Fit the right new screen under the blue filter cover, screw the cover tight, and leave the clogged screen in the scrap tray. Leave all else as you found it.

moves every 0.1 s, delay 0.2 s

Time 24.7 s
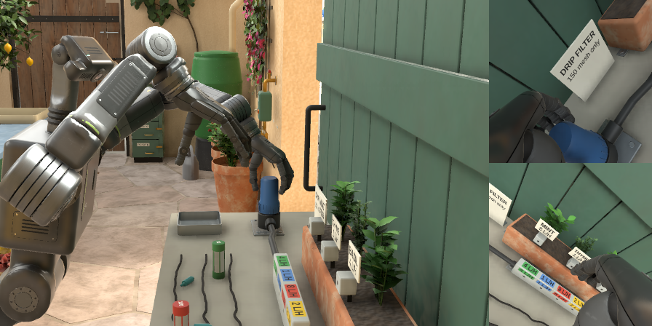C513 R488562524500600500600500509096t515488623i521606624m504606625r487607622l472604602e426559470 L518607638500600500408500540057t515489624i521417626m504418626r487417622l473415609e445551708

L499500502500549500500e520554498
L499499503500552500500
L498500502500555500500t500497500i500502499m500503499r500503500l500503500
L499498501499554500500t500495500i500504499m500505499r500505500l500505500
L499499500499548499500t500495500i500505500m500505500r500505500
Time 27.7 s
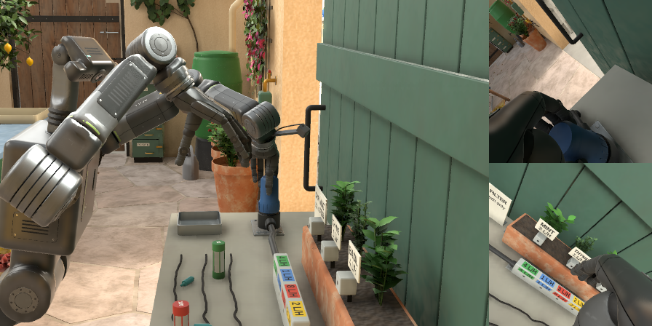C513 R488562524500600500600500509096t515488623i521606624m504606625r487607622l472604602e427559470 L518607639500600500498500400040t515481624i521426625m504425625r487432622l472430609e463548671

L499499502500461500500t501489498i499506499m500504499e500499464
L499499502500471499500t500501500i500499500m500499500e499498470
L499499501500484499500t500501500i500499500r500499500l500499500
L499499501499494500500t501501500i500498500m500498500r500497500l500497500
Lt501501500i500498500m500498500r500496500l500496500
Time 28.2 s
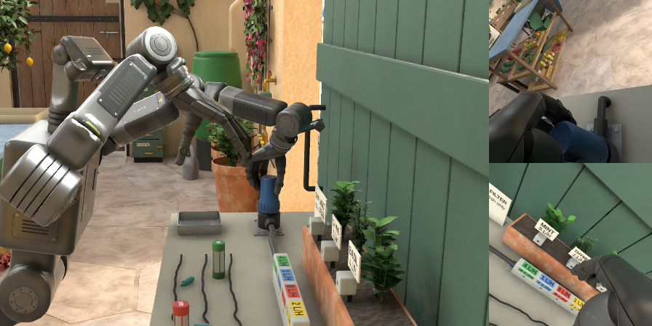C513 R488562524500600500600500509096t515488623i521606624m504606625r487607622l472604602e427559470 L518607639499600500561501421042t515482624i521425625m504425626r487432622l472430609e465549653

Lt501504500i500496500m500496500r500494500l500494500
L499499500500500500500t500508500i500494500m500494500r500488500l500488500
Lt500505500i500496500m500496500
Lt500502500
L498499501500503500500
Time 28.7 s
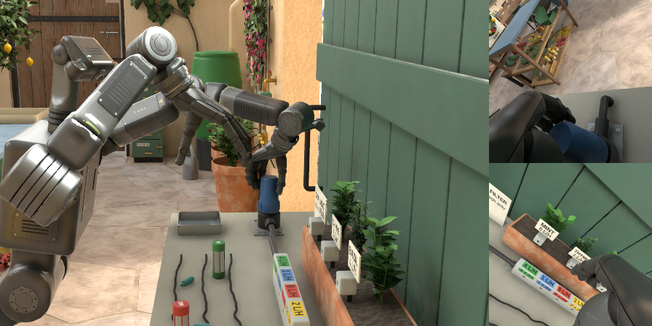C513 R488562524500600500600500509096t515488623i521606624m504606625r487607622l472604602e427559470 L519606639499600500565500424055t515489624i521419625m504418626r487421622l472418610e465549652

L498499501500510500500
L499499501500520500500e496493511
L499499501500532500500e494489519
L499499500499543499500
L499498500499553499500
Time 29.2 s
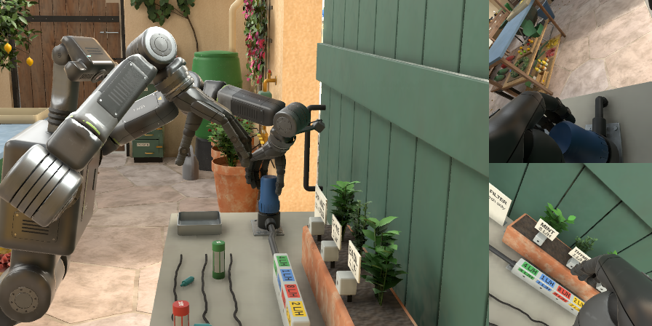C513 R488562524500600500600500509096t515488623i521606624m504606625r487607622l472604602e426559470 L519607639499600500550500414056t515489624i521418625m504418626r487417622l472415609e465547653

L498499500500558500500
L498499500500560500500e485488545
L498499500500560500500
L498499500499560500500
L498499500499559500500e481504553
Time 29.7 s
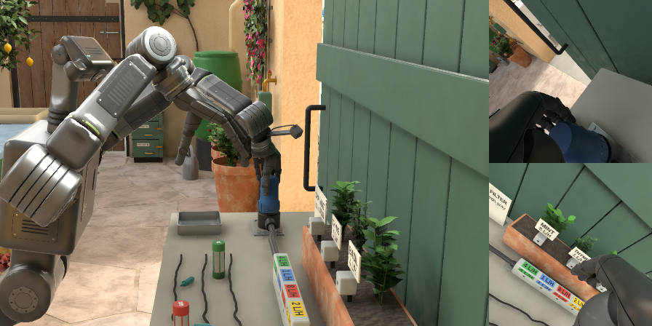C513 R488562524500600500600500509096t515488623i521606624m504606625r487607622l472604602e426559470 L518607638499600500460500408056t515489624i521418625m504418626r487417622l472415609e458539670

L498499501499559500500
L498498501499559499500e480516552
L497499502500558499500
L498499501499555499500
L499501502499551500500
